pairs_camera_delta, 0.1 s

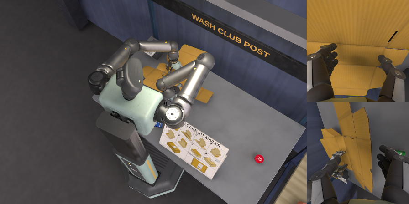R 163 -61 1909, 31 -1 95, -44 89 16, 92, tips 0 -53 145, 23 60 147, 0 56 147, -23 61 147. L 163 -231 2134, 12 44 89, -87 -39 30, 104, tips 0 62 145, 23 -60 146, 0 -60 146, -23 -60 146. Base. Camera 1864, -11 -44 -89

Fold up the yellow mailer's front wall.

R: position x=-12 y=+24 z=+37 rotation rx=-1.5 ry=+1.8 rz=-4.1 grip=-1 thumb thumb_x=+0 thumb_y=-1 thumb_z=+0 index index_x=+0 index_y=-3 index_z=+0 middle middle_x=+0 middle_y=-3 middle_z=+0 ring ring_x=+0 ring_y=-3 ring_z=+0 | L: position x=-21 y=+21 z=-32 rotation rx=-0.1 ry=-0.1 rz=+0.0 grip=-1 thumb thumb_x=+0 thumb_y=-1 thumb_z=+0 index index_x=+0 index_y=+0 index_z=+0 middle middle_x=+0 middle_y=+0 middle_z=+0 | base forward=+0 left=+0 turn_left=+0.0
